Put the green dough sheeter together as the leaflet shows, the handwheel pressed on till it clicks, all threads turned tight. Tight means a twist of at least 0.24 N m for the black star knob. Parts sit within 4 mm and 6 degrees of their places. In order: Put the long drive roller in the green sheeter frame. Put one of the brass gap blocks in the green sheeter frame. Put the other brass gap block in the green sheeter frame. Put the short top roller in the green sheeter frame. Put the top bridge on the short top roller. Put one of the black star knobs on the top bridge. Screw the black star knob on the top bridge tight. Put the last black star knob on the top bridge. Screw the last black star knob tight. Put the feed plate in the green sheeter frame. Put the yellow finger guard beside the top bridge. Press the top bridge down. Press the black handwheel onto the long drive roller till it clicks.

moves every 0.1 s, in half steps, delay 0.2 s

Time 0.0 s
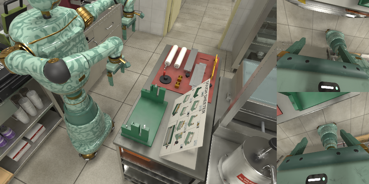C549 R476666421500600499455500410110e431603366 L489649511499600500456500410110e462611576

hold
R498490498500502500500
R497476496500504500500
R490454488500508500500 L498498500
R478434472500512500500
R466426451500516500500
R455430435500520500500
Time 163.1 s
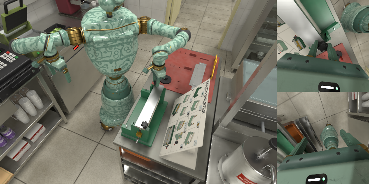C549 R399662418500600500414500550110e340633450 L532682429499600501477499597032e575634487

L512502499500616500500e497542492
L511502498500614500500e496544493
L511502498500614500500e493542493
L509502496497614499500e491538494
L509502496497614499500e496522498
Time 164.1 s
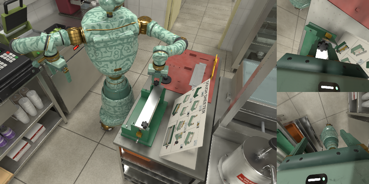C549 R399662418500600500414500550110e340633450 L533682429500600502596501472032e573648484

L502502496499614503500e497516499
L502502496499614503500
L501502497499588503500
L499502498499546503500
L499502498
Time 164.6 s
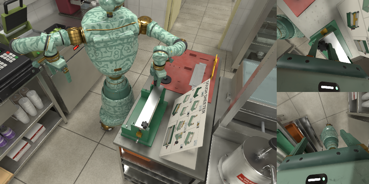C549 R399662418500600500414500550110e340633450 L533682429500600501525501403032e572651484

hold
hold
L500500500500500500500
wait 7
L500500500501496502520
L499502498501486502500
L499502498500452500500
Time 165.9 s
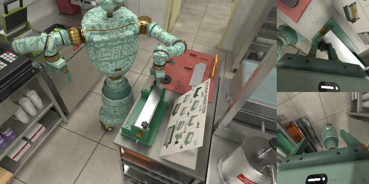C549 R399662418500600500414500550110e340633450 L533682429500600501514501401032e572652483

L498500501500416500500
L501498502500396500500
L501498502500388500500
L500498500499386498500
L500498500499384498500
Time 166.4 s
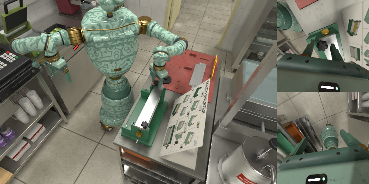C549 R399662418500600500414500550110e340633450 L533682429499600502555502416052e573648484

L501498502500388500500
L499498503498386501500
L500498500500386500500
L500498500500388500500
L500498500500386500500
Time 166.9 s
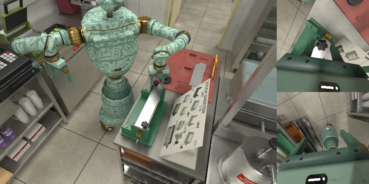C549 R399662418500600500414500550110e340633450 L533682429499600501600501505052e575637486

L499498503500386500500
L499498503500384500500
L500498500500388500500
L500498500500388500500
L500498500500386500500
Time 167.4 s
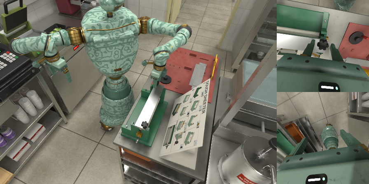C549 R399662418500600500414500550110e340633450 L533682429499600501536500593052e574628488

L499498503500386500500
L501498502500388500500
L500498500500388500500
L500500500501386502500
L498500501501386502500
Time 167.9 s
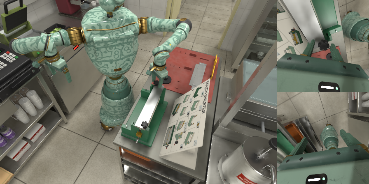C549 R399662418500600500414500550110e340633450 L533682429499600500437499578052e572619489

L500498500500386500500
L501498502500386500500
L499498503500386500500e490484500
L499498503500386500500e497496499
L500500500500388500500e500500500
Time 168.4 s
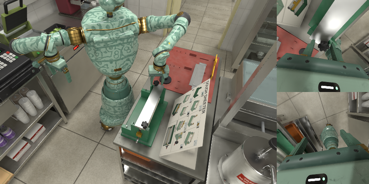C549 R399662418500600500414500550110e340633450 L533682428499600501401499485052e568610490

L500498500500386500500e500500500
L498500501500384500500e502504499
L498498501500386500500
L500498500500392500500
L501498502500432500500
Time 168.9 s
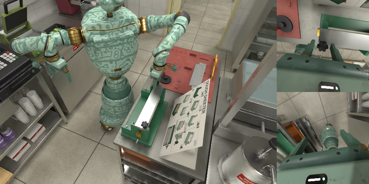C549 R399662418500600500414500550110e340633450 L533682428499600501463501407052e568610489

L501500502500476500500
hold
hold
L498498501500500500460
L498498501500500500460
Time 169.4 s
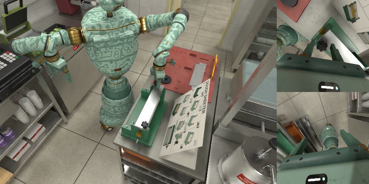C549 R399662418500600500414500550110e340633450 L533682428499600501514501401052e565606490

L500498500498500501465
hold
L501498497497508499500
L501498497497544499500
L501498497498586501500
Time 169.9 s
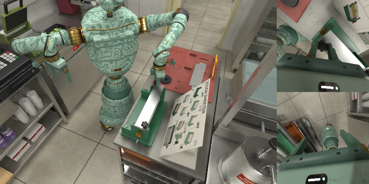C549 R399662418500600500414500550110e340633450 L533682429499600502514502401032e565606490

L499498498498606501500
L499498498498612501500
L500498500498612501500
L501500502498608501500
L501500502499608503500
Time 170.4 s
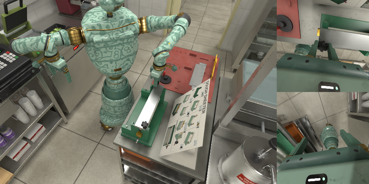C549 R399662417500600500414500550110e340633450 L533682428500600501445501416032e569613489

L502500503501610502500
L502500503501610502500
L502500503501610502500
L505500504501608502500
L505500504501610502500
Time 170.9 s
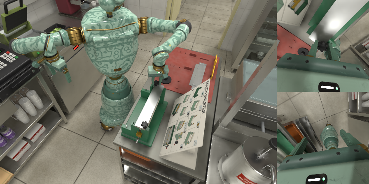C549 R399662417500600500414500550110e340633450 L532682428500600501400500502032e573623488

L508500504501608502500
L508500504501610502500
L509500503500610500500
L509500503500610500500
L510500500500608500500
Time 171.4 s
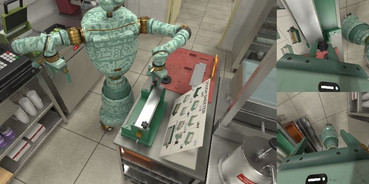C549 R399662418500600500414500550110e340633450 L532682428499600501447499585032e575632487

L510500500500610500500
L512500499500610500500e498540494
L511500498500610500500e496540493
L511500498499610498500e494538494
L509500496497608499500e494536494
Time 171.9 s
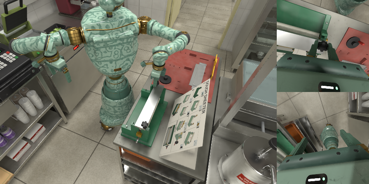C549 R399662418500600500414500550110e340633450 L532682429499600501543500590032e575641486

L509500496497610499500e494532494
L508500494497610499500e495520496
L508500494498610501500e500504500
L506500494498608501500e501502502
L506500494498608501500e501504502
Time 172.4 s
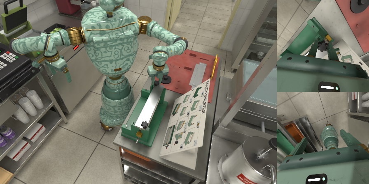C549 R399662418500600500414500550110e340633450 L532682429499600502599500511032e573649484

L504500495497610502500e501502502
L504500495499612503500
L502500496499602503500
L499500496499564503500
L501500497499524503500
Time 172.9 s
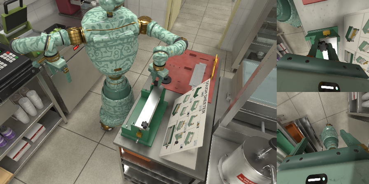C549 R399662418500600500414500550110e340633450 L533682429500600501562501422032e573649484

hold
hold
L500500500500500500500
hold
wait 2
L500500500500500500500
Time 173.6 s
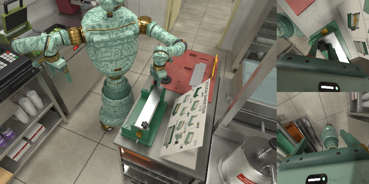C549 R399662418500600500414500550110e340633450 L533682429500600501537501407032e572652484

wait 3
L500500500500500500520
L500500500500496500500
L499500498501486502500
L499500498500450500500
L500500500500414500500
L501498502500394500500
L501498502500388500500
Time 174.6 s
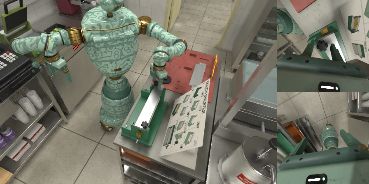C549 R399662418500600500414500550110e340633450 L533682428500600501551501414052e572650484

L498498501500386500500
L500498500499386498500
L500498500499386498500
L500498500500388500500
L500498500500388500500
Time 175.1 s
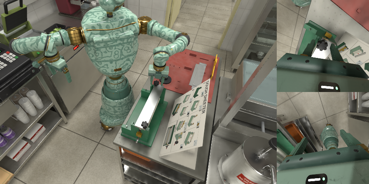C549 R399662418500600500414500550110e340633450 L533682428499600501600501499052e575641486

L501498502500394500500
L499498503500432500500
L498498501500474500500
hold
hold
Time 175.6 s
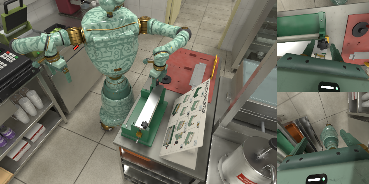C549 R399662418500600500414500550110e340633450 L533682429499600501563500578052e575632487

L501498502500502500460
L501498502500502500460
L501500502500500500460
L501500502500500500490
L501500502500506500490
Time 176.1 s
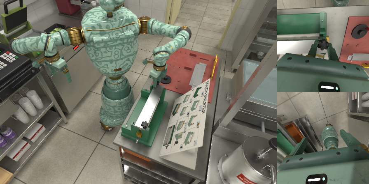C549 R399662418500600500414500550110e340633450 L533682428499600501561500579032e575632487

L501500502500542500490
L499500503500578500500
L499500503500596500500
L502500503500598500500
L502500503500582500500
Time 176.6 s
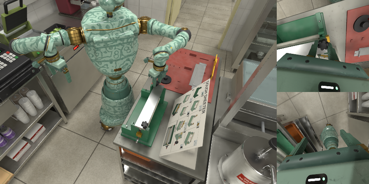C549 R399662417500600500414500550110e340633450 L533682428499600501576500566032e575635487

L503500505500564500500
L503500505500556500500
L503500505500554500500
L505500504500552500500
L506500506500550500500
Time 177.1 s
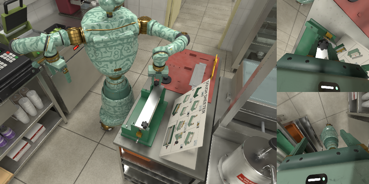C549 R399662417500600500414500550110e340633450 L532682428500600501600500498032e574641485

L506500506500532500500
L506500506500514500500
hold
hold
L502498503500500500500
